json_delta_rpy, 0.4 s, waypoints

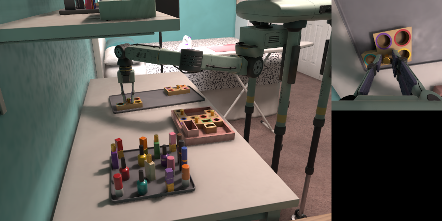R 808 -168 853, 0 0 -100, -98 18 0, 26. Base. Camera 966 1162 1344, -24 -89 -39, -96 27 -4

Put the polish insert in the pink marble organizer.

{"arm": {"position": {"x": 0.2, "y": 0.4, "z": -3.6}, "grip": 0.07}}
